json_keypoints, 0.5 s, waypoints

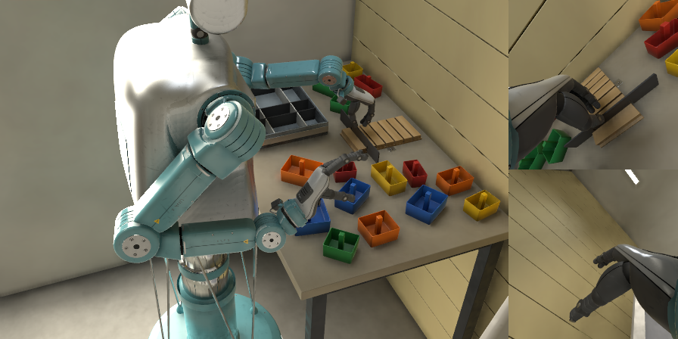R 307 -269 292, 99 0 -10, 10 0 99, 96, tips 15 -12 123, 21 106 124, 4 106 125. L 570 199 74, 0 0 -100, -100 -1 0, 13, tips 15 -33 124, 21 -61 125, 4 -61 125. Base. Camera -184 -1142 1107, 23 75 -62, 95 -31 -3
{"right": {"points": [187.7, -269.4, 304.5, 301.1, -269.1, 234.4, 313.1, -269.0, 349.7], "thumb": [15.0, -12.0, 123.1], "index": [21.2, 105.7, 124.2], "middle": [4.0, 106.4, 125.3]}, "left": {"points": [570.9, 198.7, 194.4, 553.7, 198.6, 74.5, 587.2, 199.0, 74.3], "thumb": [14.7, -32.6, 124.3], "index": [21.1, -60.9, 125.5], "middle": [4.1, -61.2, 125.4]}, "base": [0.0, 0.0, 0.000]}

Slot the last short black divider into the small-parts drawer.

{"right": {"points": [187.7, -269.8, 304.4, 301.0, -269.4, 234.3, 313.0, -269.3, 349.6], "index": [21.2, 105.6, 124.3], "middle": [4.0, 106.3, 125.3]}, "left": {"points": [569.6, 199.4, 179.9, 555.3, 199.0, 59.9, 584.6, 199.3, 60.0], "thumb": [14.7, -35.6, 124.3], "index": [21.1, -57.9, 125.5], "middle": [4.1, -58.2, 125.4]}, "base": [0.1, 0.0, 0.000]}
